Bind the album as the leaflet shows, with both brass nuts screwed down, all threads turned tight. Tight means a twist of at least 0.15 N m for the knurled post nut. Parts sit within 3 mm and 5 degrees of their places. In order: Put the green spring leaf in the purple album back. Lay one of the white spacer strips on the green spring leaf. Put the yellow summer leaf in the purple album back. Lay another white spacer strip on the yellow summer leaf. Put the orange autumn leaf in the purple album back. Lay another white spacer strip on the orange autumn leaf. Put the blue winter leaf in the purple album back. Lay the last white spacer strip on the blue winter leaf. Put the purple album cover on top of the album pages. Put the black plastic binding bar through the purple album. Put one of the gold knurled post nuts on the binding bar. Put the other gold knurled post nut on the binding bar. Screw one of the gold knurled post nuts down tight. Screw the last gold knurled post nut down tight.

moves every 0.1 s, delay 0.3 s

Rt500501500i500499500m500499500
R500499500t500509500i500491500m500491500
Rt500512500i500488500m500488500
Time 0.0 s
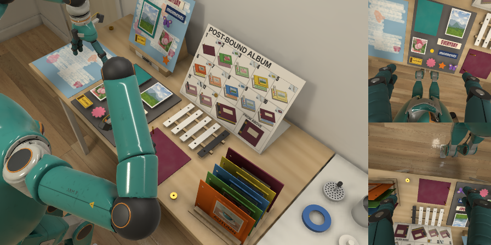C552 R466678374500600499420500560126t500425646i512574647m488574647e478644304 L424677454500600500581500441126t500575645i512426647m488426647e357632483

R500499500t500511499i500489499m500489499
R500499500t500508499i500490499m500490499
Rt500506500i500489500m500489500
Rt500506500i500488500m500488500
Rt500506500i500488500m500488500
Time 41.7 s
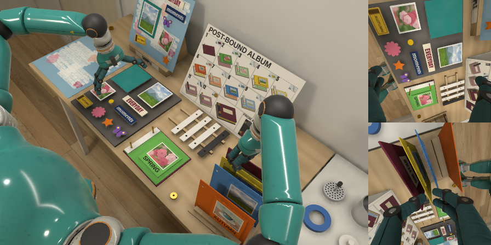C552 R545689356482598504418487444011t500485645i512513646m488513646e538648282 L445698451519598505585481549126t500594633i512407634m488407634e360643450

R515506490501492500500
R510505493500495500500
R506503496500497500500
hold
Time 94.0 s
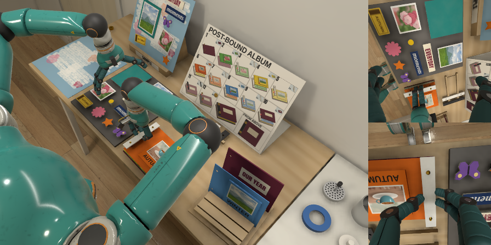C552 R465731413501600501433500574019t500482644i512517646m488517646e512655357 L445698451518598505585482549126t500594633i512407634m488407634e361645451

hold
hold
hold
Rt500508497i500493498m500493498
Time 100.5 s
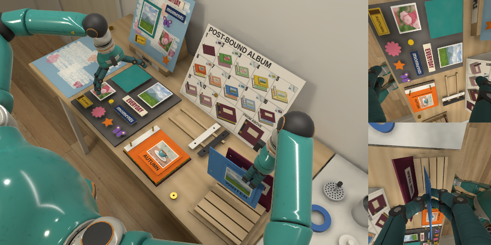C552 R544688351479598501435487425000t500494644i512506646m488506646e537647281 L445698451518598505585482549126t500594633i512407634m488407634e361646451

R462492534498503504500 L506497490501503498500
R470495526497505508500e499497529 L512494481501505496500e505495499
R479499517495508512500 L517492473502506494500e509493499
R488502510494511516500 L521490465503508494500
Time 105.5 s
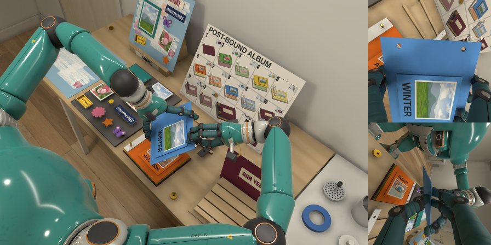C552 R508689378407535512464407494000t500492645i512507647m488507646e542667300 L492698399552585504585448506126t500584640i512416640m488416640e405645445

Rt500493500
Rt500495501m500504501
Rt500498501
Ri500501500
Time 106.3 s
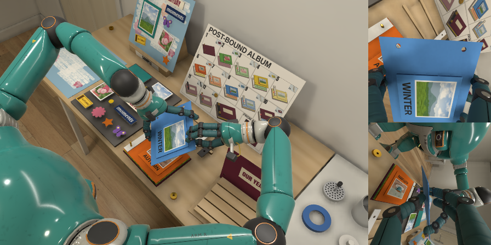C552 R509689378407535512464407494014t500484645i512515647m488514646e542667300 L492698399552585504585448506126t500584640i512416640m488416640e405645445

R516495502498503496500t500492500i500508500m500508500e500502504 L496506501498495504500
R515495504496505493500 L493510502497493507500
R511495507494506489500m500507500 L490512503497490508500
R508497511492508486500 L488515503496487510500
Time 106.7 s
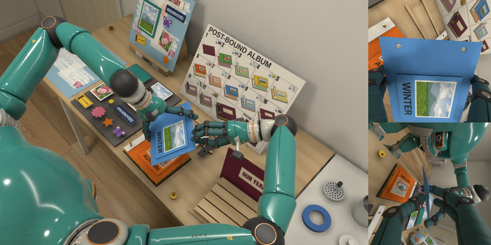C552 R514687378409538513461408497017t500482646i512516647m488516646e542669301 L491700399550587505586450511126t500584640i512416640m488416640e406645445

R505499513492510485500 L487516503496486511500
R504500513492511484500 L487516503495487511500
R503499513491511483500 L487516503495487510500
R503499514491510484500 L487517504496486511500
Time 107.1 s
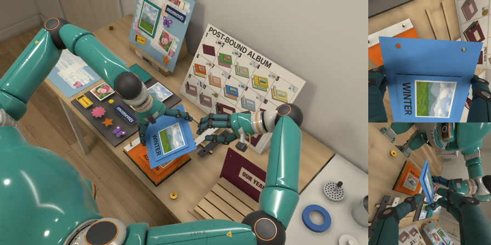C552 R519686383419556518445417512030t500476645i512523647m488523646e541663302 L486706401535593508589464529126t500584640i512416640m488416640e409646444

R503500514491510484500e496480510 L487517504496486511500
R503500514491510484500 L487517504495487511500
R503501514491510484500 L488516504495487510500
R503505514491510483500 L489516503496488510500e503506500
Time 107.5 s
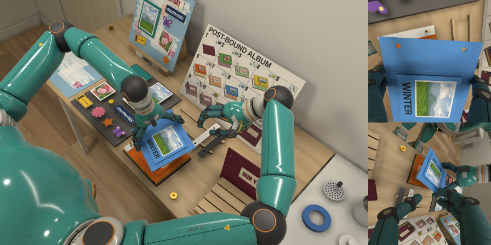C552 R521686389439577520430436533030t500476645i512523647m488523646e540655306 L480714402518598506585481549126t500584640i512416640m488416640e411649444

R503509514492510483500 L490517503497490508500e504506499
R503512514492511484500 L493518502497492506500e503508500
R503514514491511484500 L496518501498495504500
R503515515491510484500 L498515501
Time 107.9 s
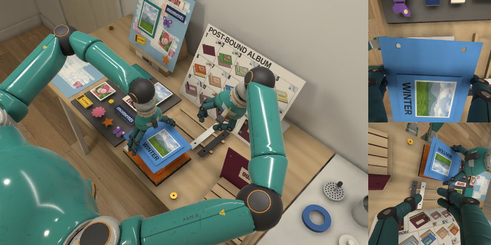C552 R523689395463592515423461551030t500476645i512523647m488523646e537648313 L474721403503600502576496565126t500584640i512416640m488416640e412652444

R503515514492509485500 L499513500
R503513512493509486500 L500509500
R502510509494507489500 L500504500
R501507506496504493500 L500501500
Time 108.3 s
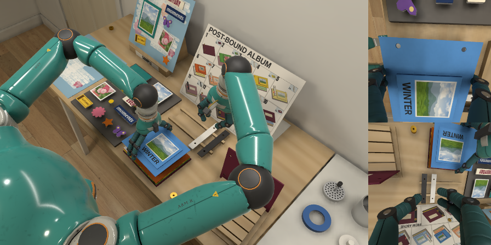C552 R525695400485599507426484565030t500476645i512523647m488523646e534646320 L473728404500600500573500568126t500584640i512416640m488416640e412655444

R501504504498502496500
Lt500475509m500523509
hold
hold
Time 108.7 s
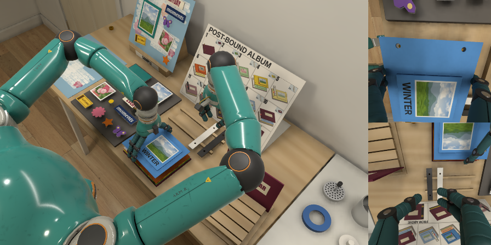C552 R526699404500600500431500572030t500476645i512523647m488523646e530645329 L473730404500600500573500568126t500584640i512416640m488416640e413656444

L500501500499500500500
L501502500498500499500
L501503500
L500503500
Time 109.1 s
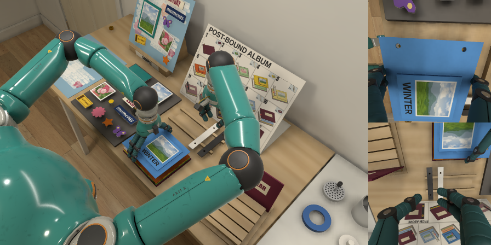C552 R526699404500600500431500572030t500476645i512523647m488523646e530645329 L473730404500600500573500568126t500584640i512416640m488416640e413657444

L500503500
L500503500
hold
hold
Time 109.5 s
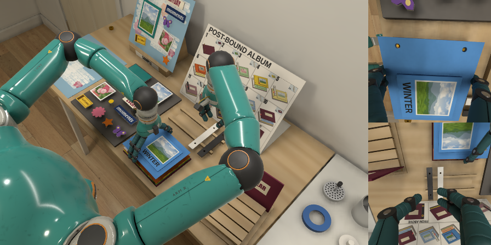C552 R526699404500600500431500572030t500476645i512523647m488523646e530645329 L473731404501600499573500568126t500584640i512416640m488416640e412658445

hold
L500498500
L500496500
L502494498499500499500
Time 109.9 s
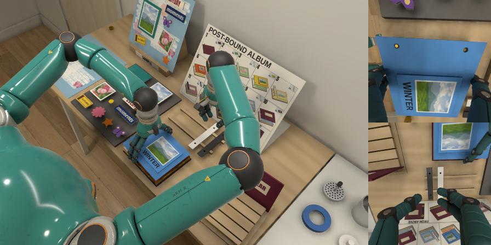C552 R526699404500600500431500572030t500476645i512523647m488523646e530645329 L473731404501600499573500568126t500584640i512416640m488416640e412658445

L503494497498500498500
L505494495496500497500
L506495493495501497500
L506496494496501497500
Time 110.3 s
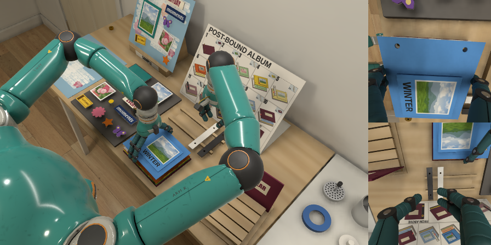C552 R526699404500600500431500572030t500476645i512523647m488523646e530645329 L474729403502600498573500568126t500584640i512416640m488416640e412657445

L504497495498500498500
hold
L501499499499500499500
hold
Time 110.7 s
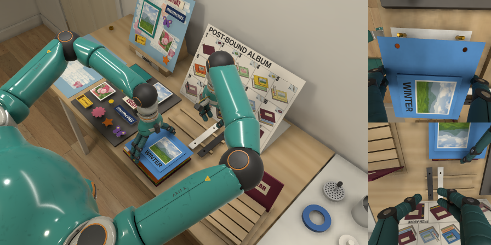C552 R526699404500600500431500572030t500476645i512523647m488523646e530645329 L476728400506600492574501568126t500584640i512416640m488416640e411658445

hold
L498501502501500501500
L496502504
L494503506502500502500
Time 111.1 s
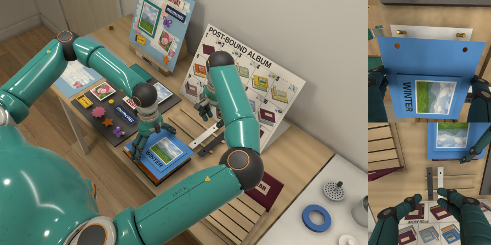C552 R526699404500600500431500572030t500476645i512523647m488523646e530645329 L477727400507599491574501568126t500584640i512416640m488416640e411658445

L492504507502499502500
L494504506
L497503504
hold
